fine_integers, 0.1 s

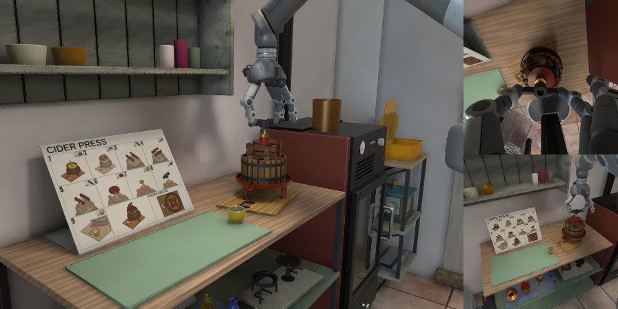R 703 -6 253, 0 1 -100, -21 -98 -1, 65, tips 0 -46 176, 30 95 176, 0 42 178, -30 95 176. Camera -27 891 381, 68 -70 -20, -72 -70 0
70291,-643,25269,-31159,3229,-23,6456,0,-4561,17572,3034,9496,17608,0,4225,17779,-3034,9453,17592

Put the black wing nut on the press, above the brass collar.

70201,-641,24756,-31157,3238,-27,4992,0,-2495,17171,3034,9486,17616,0,1127,16981,-3034,9417,17608
